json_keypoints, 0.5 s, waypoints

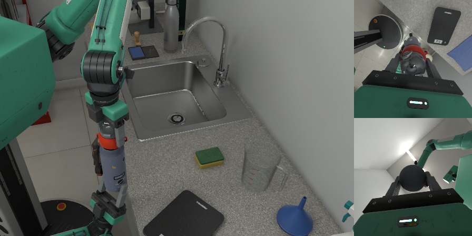R 473 -2 1059, 10 40 91, -97 26 -1, 67. L 474 2 1251, 1 1 -100, 96 -27 1, 68. Camera 912 -531 1911, -32 68 -66, 89 45 4
{"right": {"points": [461.4, -50.1, 950.3, 515.1, -13.1, 1059.9, 431.6, 9.5, 1059.1]}, "left": {"points": [472.4, 1.3, 1370.9, 516.5, -10.0, 1251.5, 431.9, 14.1, 1250.4]}}

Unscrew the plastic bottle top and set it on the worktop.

{"right": {"points": [461.2, -50.1, 950.8, 510.3, -11.9, 1060.4, 436.1, 8.2, 1059.7]}, "left": {"points": [473.1, 0.6, 1375.7, 500.6, -27.1, 1255.6, 448.2, 30.9, 1255.7]}}
